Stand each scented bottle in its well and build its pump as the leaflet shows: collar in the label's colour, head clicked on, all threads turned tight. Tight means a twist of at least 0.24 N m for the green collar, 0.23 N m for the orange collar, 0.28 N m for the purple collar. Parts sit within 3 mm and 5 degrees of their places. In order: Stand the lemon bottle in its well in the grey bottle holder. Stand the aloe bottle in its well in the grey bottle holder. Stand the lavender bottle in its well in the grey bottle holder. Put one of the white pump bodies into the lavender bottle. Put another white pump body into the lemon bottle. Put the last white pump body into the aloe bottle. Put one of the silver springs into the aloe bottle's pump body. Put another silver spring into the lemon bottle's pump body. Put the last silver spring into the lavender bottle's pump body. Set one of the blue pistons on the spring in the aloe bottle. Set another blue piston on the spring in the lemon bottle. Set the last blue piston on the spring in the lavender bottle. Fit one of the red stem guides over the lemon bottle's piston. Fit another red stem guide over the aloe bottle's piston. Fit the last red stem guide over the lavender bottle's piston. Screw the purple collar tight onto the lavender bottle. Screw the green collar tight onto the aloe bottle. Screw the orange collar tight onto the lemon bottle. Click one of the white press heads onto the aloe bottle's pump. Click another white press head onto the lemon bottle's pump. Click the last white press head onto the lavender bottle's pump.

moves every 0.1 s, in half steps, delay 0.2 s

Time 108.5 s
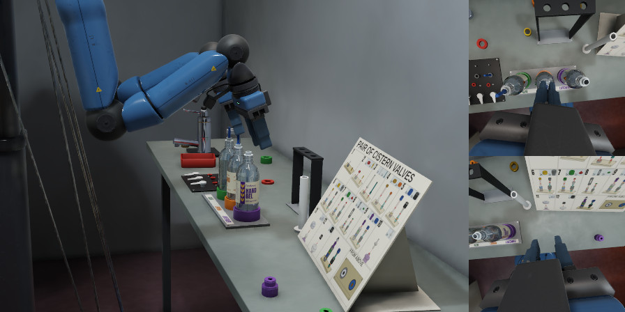C513 R518575606532594511532500405032e430558589 L505584683535594500500500400006e410557689

L500524500
hold
L500514500500500502516
hold
hold
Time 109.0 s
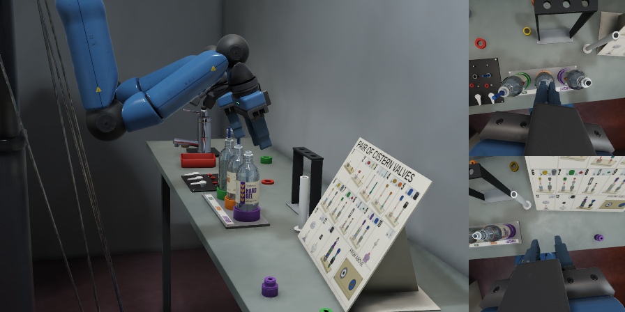C513 R518575606532594511532500405032e430558589 L505586683535594500500500400006e410557689

L500510500500500502500
hold
hold
L498494501
L498480501
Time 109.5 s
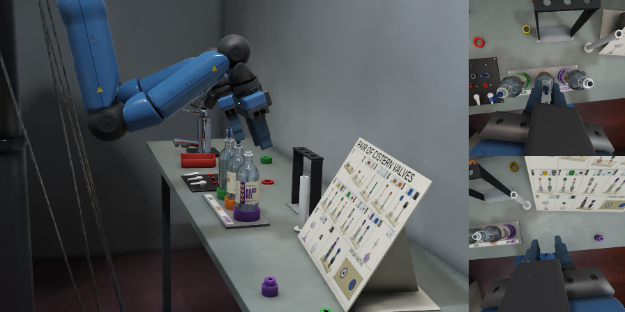C513 R518576606532594511532500405032e430559589 L505587683534594500500500400022e410557689

L497462503500498500504
L486452515500494500500
L471454532500492500500
L457478549500492500500
L443504562500492500500
